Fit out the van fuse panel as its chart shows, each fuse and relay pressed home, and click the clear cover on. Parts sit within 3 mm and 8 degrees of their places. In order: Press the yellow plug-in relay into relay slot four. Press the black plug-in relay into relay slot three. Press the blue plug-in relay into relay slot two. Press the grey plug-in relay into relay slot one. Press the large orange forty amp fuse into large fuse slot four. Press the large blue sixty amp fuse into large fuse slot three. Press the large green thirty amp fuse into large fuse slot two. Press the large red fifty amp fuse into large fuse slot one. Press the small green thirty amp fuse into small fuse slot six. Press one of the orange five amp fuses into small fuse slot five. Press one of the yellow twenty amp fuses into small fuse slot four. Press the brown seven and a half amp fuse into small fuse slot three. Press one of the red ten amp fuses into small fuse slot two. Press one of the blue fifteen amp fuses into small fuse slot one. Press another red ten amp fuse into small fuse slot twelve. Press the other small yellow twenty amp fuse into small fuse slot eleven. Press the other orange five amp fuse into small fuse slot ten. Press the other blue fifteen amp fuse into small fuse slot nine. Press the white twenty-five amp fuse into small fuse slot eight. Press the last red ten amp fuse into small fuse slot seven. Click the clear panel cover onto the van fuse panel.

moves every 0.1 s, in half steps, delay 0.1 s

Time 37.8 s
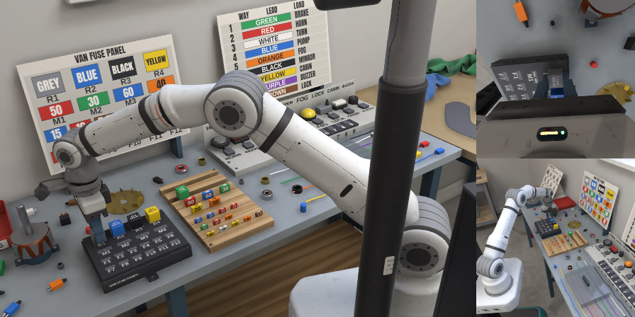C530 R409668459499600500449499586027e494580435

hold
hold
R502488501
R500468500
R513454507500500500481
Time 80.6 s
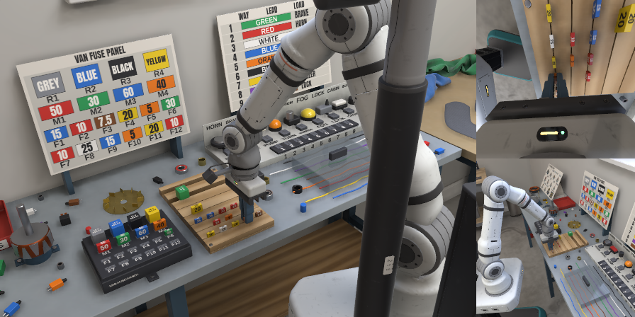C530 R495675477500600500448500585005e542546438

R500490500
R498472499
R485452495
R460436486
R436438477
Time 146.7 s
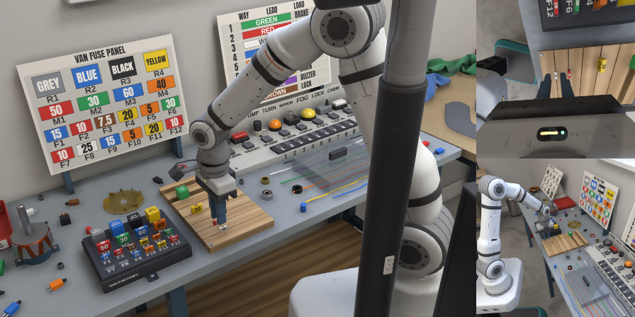C530 R480667468500600500448500585018e539546433

R506514502
hold
R500500500
hold
hold
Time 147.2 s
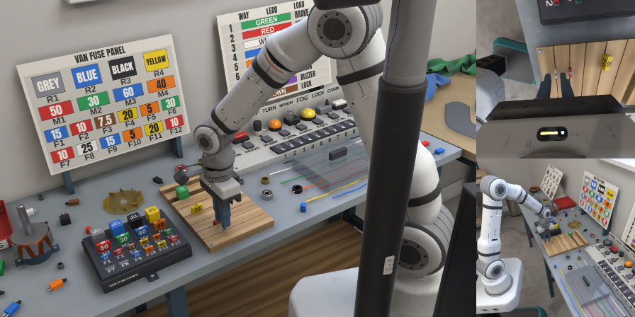C530 R481669468500600500448500585018e538547434

R500512500
R498524499
R498528499
R499522497
R501512498
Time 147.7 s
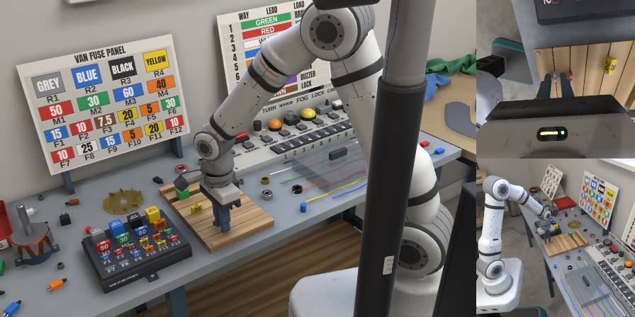C530 R481674468500600500448500585018e535548435

hold
hold
R500498500500500500482
hold
hold
hold
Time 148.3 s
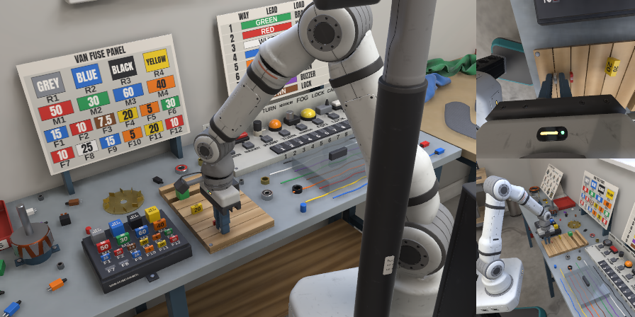C530 R481674468500600500448500585006e535549435

hold
hold
R500496500
R500480500
R496458499
R477440487
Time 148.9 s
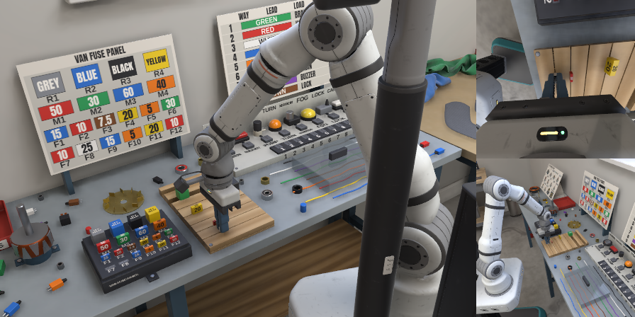C530 R481672468500600500448500585004e537547434

R454436473
R428446459
R411460451
R403474446
R399484443
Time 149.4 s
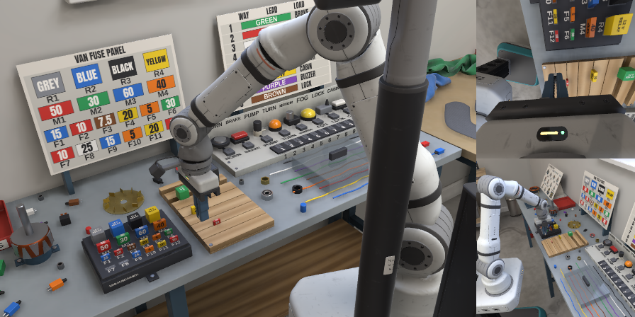C530 R465659460501600500448500585004e533548429

R399494443
R399500443
R399510443
R403518444
R417528453
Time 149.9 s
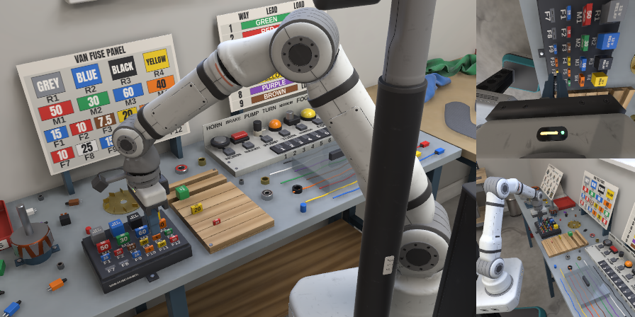C530 R440658446501600500448500586004e516557426

R434532464
R461532478
R481528489
R494518498
hold
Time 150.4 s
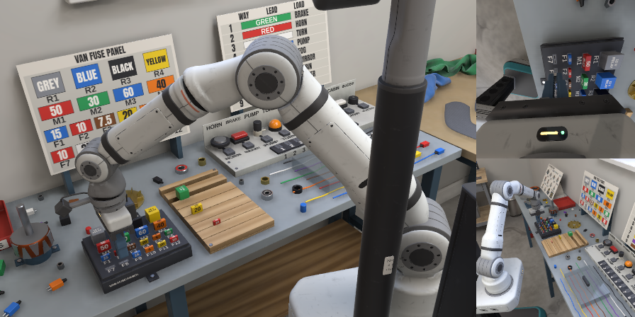C530 R428666439500600500448500586004e507563425

hold
hold
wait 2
R500502500
R500506500
R500512500
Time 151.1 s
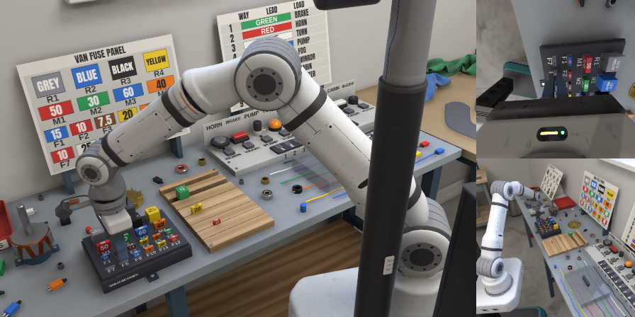C530 R428667439500600500448500586004e507564425

R500516500
R500522500
R502528501
R502532501
R502530501
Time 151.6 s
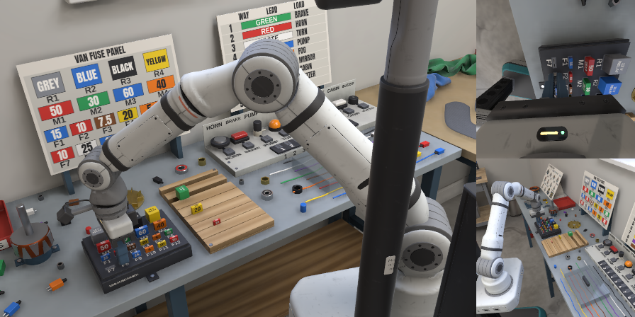C530 R428669439500600500448500586004e506564425

R502532501
R502530501
R502518501
R502504501
R502500501
hold
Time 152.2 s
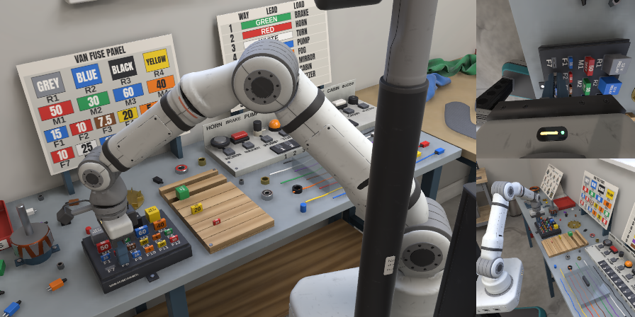C530 R428669439500600500448500586004e506564425

hold
R502500501500500500514
hold
hold
hold
R500496500
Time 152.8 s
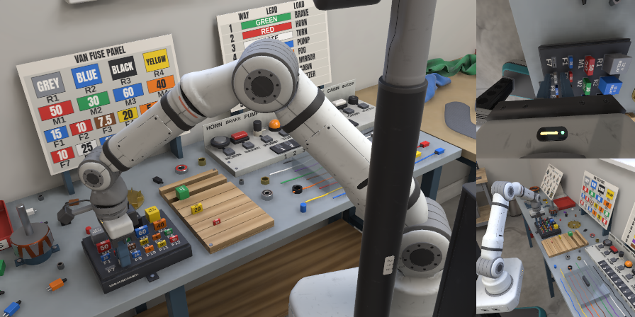C530 R428669440500600500448500586018e506564425

R498480499
R501464503
R518458515
R540464529
R565474549
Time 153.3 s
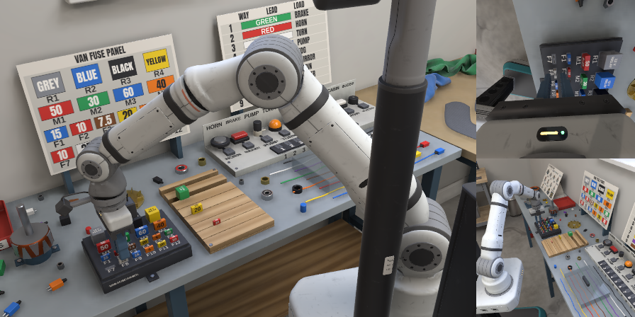C530 R430663441500600500448500586018e511560426

R582484561
R592492569
R594498570
R594502570
R592506569
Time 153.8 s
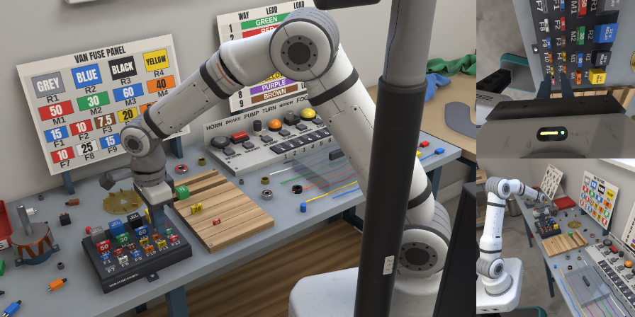C530 R451660457500600500448500585018e526551431

R590512568
R589520566
R577528557
R562532546
R539530529
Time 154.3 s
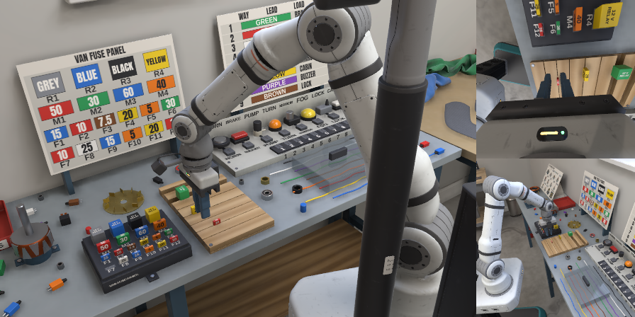C530 R473665472500600500448500585018e535549436

R520526516
R507516505
hold
R500500500
hold
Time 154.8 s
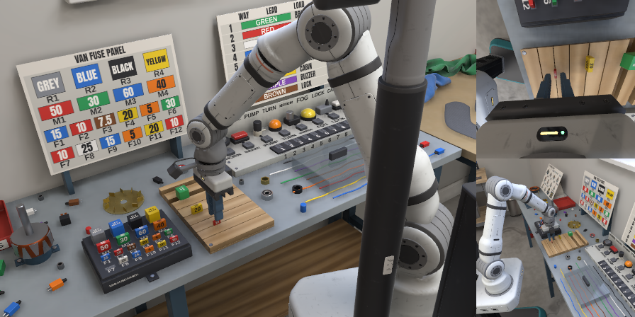C530 R477669475500600500448500585018e535549437

hold
R500512500
R500524500
R500528500
R500522500
hold
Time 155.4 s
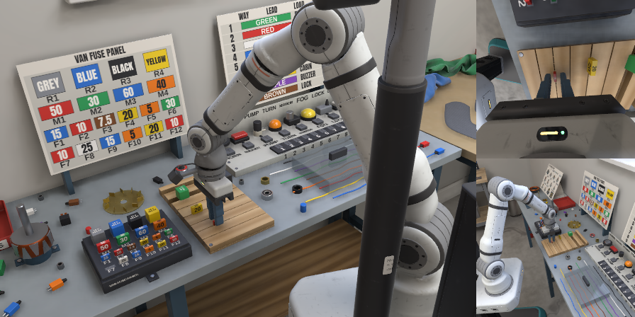C530 R477674475500600500448500585018e532551439

hold
R500500500
R500500500500500500482
hold
hold
hold
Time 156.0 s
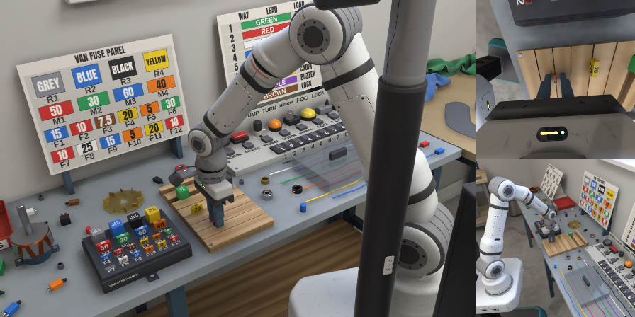C530 R477674475500600500448500585010e532551439

hold
hold
R500488500
R500470500
R490452492
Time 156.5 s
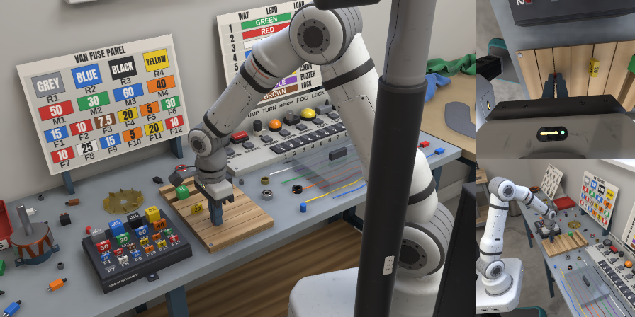C530 R477673475500600500448500585004e533550438

R474440478
R448442462
R429452449
R417466441
R413476435
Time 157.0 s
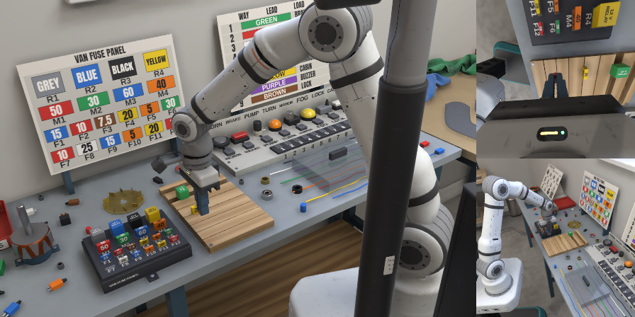C530 R466660467500600500448500585004e532549432

R412486432
R409492433
R409498433
R411502434
R411510434
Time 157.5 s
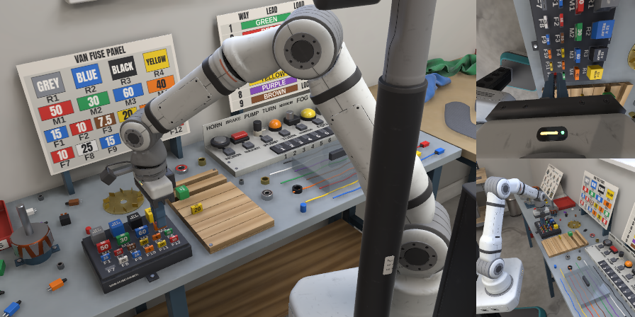C530 R443657451500600500448500586004e519555428

R413516435
R421524442
R435530451
R455532467
R476530483
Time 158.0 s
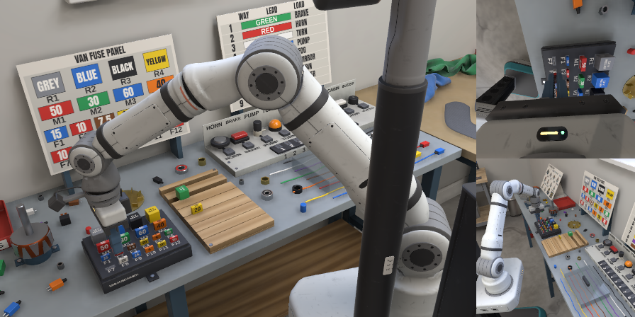C530 R423662437500600500448500586004e505565424

R492520493
R498508499
hold
hold
hold
R500504500
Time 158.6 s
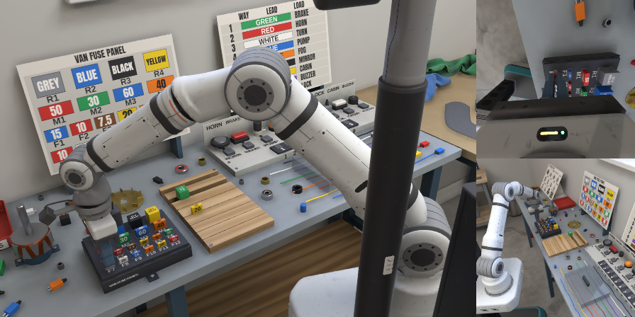C530 R421666436500600500448500586004e503567423

R501508503
R501514503
R502516501
R500522500502500501500
R500530500
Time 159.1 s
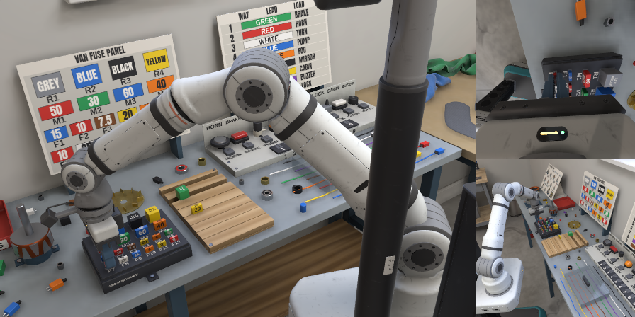C530 R421668436499600500448500586004e502567424

R500534500
R499536502
R499532502
R499530502
R499518502
